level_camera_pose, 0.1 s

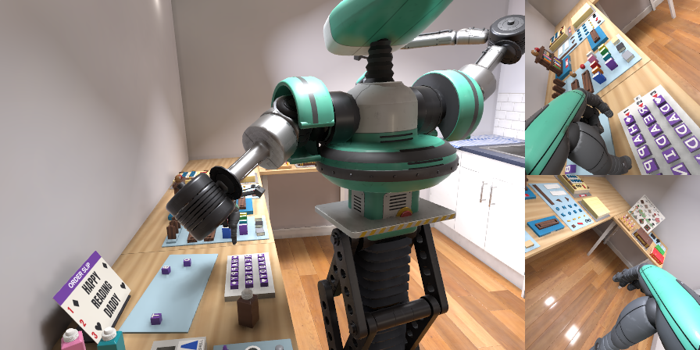R 381 80 1284, 0 100 0, -30 0 95, 96, tips 15 -12 123, 21 106 124, 4 106 125, -13 107 122, -28 104 102. L -115 455 996, 0 100 0, 6 0 -100, 43, tips 15 -7 125, 15 -86 125, 6 -44 74, -10 -40 66, -22 -39 59. Base. Camera 606, -1 25 97, 100 5 0
R595520571500600500470500595096t500500500i500500500m500500500r500500500l500500500 L471614499500600500506500400043t500500500i500500500m500500500r500500500l500500500 B500500500

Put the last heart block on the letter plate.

done
